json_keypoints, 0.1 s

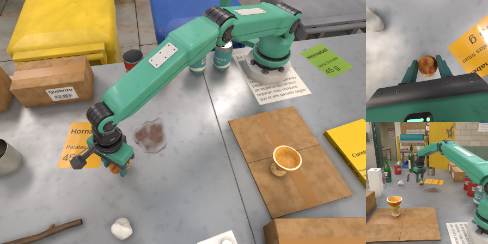R 662 -174 48, 14 -4 -99, 11 -99 5, 46. Camera 771 146 681, -45 -33 -83, -58 82 -1
{"arm": {"points": [645.7, -169.8, 166.7, 658.4, -141.4, 46.2, 665.5, -206.8, 49.6]}}

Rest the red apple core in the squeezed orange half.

{"arm": {"points": [638.4, -162.1, 190.5, 653.4, -135.8, 70.3, 660.3, -197.7, 73.8]}}
